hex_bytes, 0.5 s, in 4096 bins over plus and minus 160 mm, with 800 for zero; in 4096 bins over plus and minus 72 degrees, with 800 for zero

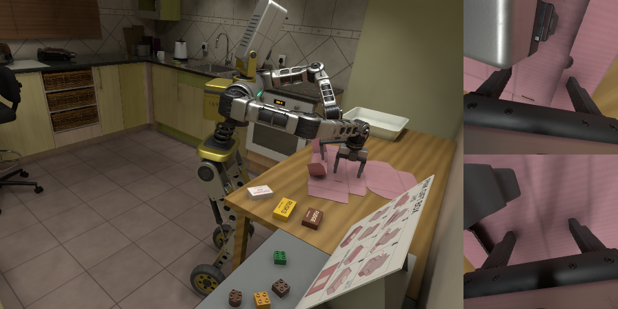R 548 596 1108, 0 100 0, 95 0 -30, 89. L 513 564 1195, 26 96 -8, -92 27 30, 91. Base. Camera 611, 3 44 90, 100 -7 0

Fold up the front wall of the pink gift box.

8008008008008008002E97FE84269C8008008002E9800800800
